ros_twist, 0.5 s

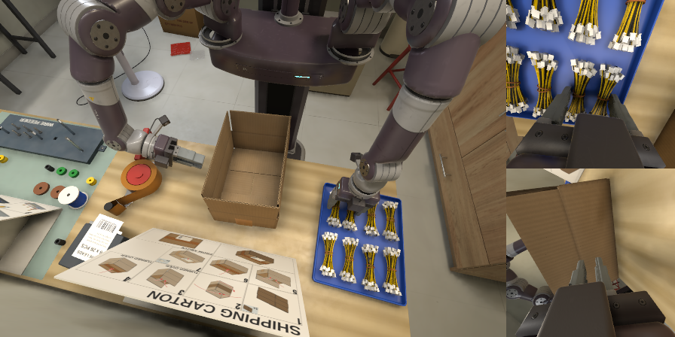R 404 -184 97, -2 94 -33, -2 -33 -94, 20. L 435 257 28, 5 0 -100, -6 -100 0, 72. Base. Camera 710 46 680, -47 -11 -88, -20 98 -1

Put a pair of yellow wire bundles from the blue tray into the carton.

right_twist: {linear: {x: -0.001, y: 0.000, z: 0.000}, angular: {x: 0.00, y: 0.00, z: 0.00}}
right_gripper: {position: 0.020}
left_twist: {linear: {x: -0.015, y: -0.046, z: 0.204}, angular: {x: 0.00, y: 0.00, z: -0.58}}
left_gripper: {position: 0.066}
cmd_vel: {linear: {x: 0.000, y: 0.000}, angular: {z: 0.000}}
